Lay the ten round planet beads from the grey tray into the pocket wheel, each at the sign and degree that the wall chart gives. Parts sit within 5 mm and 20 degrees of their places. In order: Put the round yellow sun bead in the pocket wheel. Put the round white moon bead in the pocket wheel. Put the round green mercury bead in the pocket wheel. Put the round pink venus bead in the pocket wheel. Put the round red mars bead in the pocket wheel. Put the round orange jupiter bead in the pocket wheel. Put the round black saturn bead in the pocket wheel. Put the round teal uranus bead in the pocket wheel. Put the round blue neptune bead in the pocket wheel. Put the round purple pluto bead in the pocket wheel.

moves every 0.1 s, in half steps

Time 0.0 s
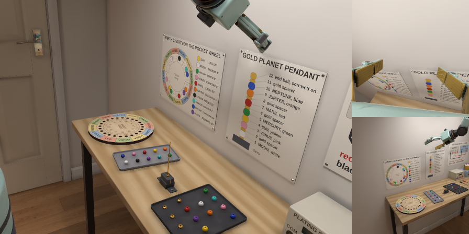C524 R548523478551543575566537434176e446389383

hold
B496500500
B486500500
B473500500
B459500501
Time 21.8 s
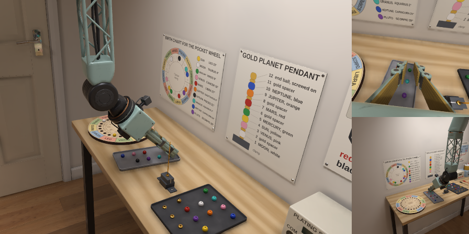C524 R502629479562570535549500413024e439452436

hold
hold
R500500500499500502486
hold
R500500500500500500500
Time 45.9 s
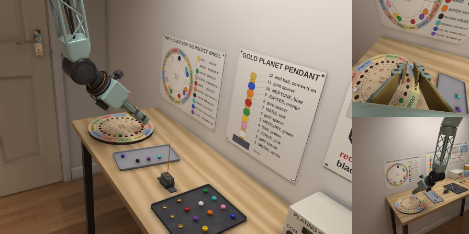C524 R473619517554569549567500425023e413447449

R505498388498514500500
R504502384498516500500
R505504382496516501500
R507508381496516501500
R506514384496516501500
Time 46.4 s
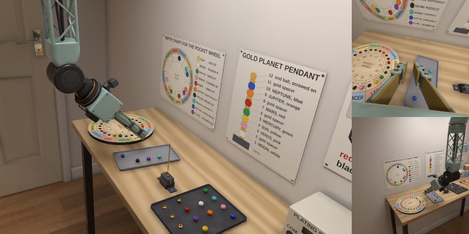C524 R474619487559569542557501418023e418443442

R505522390496516501500
R505528398496514501500
R505524423496512501500
R503520450
R501512477498506499500
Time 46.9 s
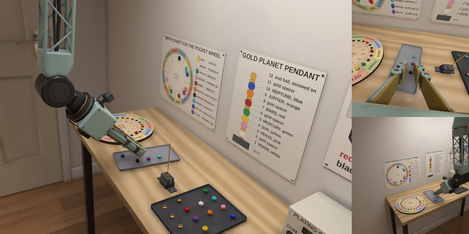C524 R475624467561571536551501414023e426446440

R502506491
hold
hold
R500510500
R500520500
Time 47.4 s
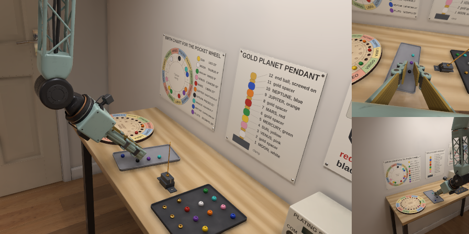C524 R475626467562570535549500413023e426447442

R500524500
R500520500
R500514500
hold
hold
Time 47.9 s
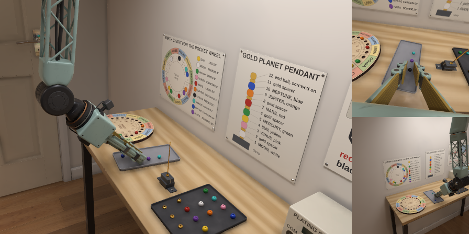C524 R475629467562570535549500413023e427452445

R500500500498500500487
R500500500
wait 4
R500500500500500500496
hold
hold
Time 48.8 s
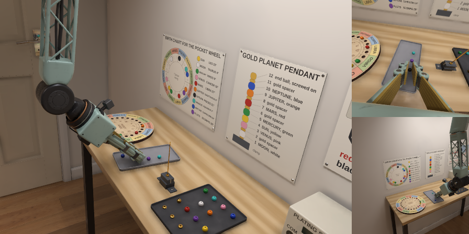C524 R475629467562571534549499413013e427452444

R500482500
R499464502
R493454512500498500500
R488456529500496500500
R479466558500492500500
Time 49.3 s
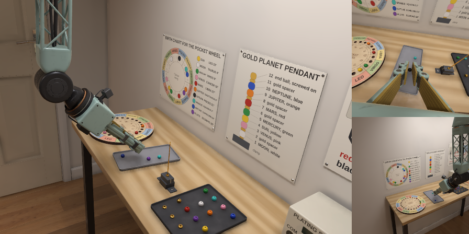C524 R473620471561570536551499414013e422444440

R468478583500488500500
R460492600500486500500
R457496607500484502500
R457498608502482501500
R459500608502480501500
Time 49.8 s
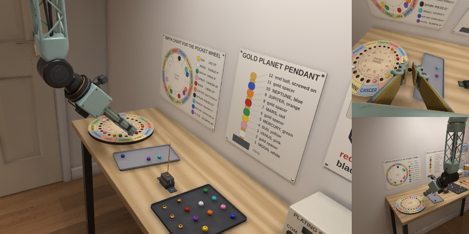C524 R463618497557571542561499421013e409441446

R459500608502480501500
R457498608502482501500
R457498608502482501500
R457500608502482501500
R459504608502480501500
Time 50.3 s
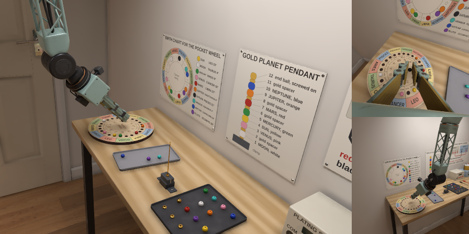C524 R452619525550571550572499430013e400444452

R459508606502480501500
R462512601504482501500
R464516594504484501500
R474514572504488501500
R482512545502490501500
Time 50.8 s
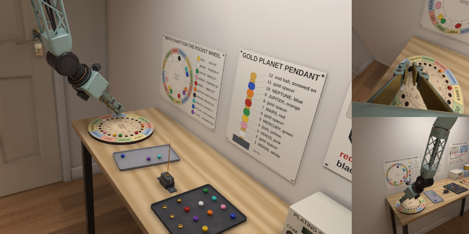C524 R443622548544571555579499439013e394451459

R492506520
hold
R504500499
hold
hold
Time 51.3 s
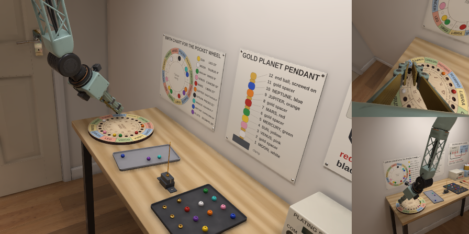C524 R443623549542571557581500441012e395452460

R500500500
R500506500
R500516500
R500524500
R500526500
R500520500
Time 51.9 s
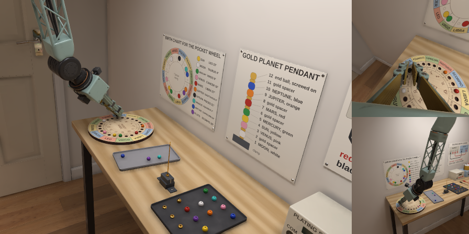C524 R443627549542571557580500441012e395456462

R500510500
R500502500500500500510
hold
hold
hold
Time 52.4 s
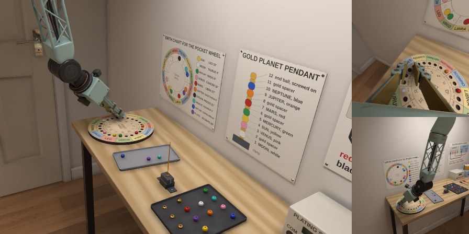C524 R443628549542571557580500441023e396457463

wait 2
R500486500
R501470498
R507458488500502500500
R518462473500504500500
R535474447500508500500
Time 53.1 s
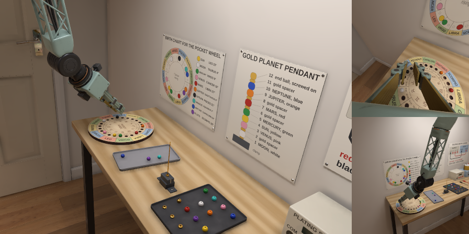C524 R445621547543571556580500440023e396451459

R550482425502512500500
R561492410500516500500
R567498407500516498500
R568500404500516498500
R566502403500518498500
